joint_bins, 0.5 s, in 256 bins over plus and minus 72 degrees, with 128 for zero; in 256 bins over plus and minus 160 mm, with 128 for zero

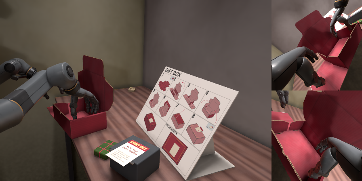R joints 42 41 -49 105 39 -66 34, 608 -59 78, -1 0 -100, 88 47 -1, 72, tips 16 3 124, 28 91 125, 6 92 125, -17 91 121. L joints -4 13 -6 130 21 -67 -8, 537 203 103, 33 -10 -94, -87 36 -35, 65, tips 17 -6 124, 27 -87 125, 6 -88 124, -16 -87 121. Torso joints 610. Base. Camera 402 -856 429, 49 82 -29, 86 -51 2

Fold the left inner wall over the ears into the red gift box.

124 125 123 121 122 136 128 192 128 128 128 128 128 128 128 128 128 128 128 128 94 130 130 125 124 188 130 172 128 128 128 128 128 128 128 128 128 128 128 128 128 128 128 128
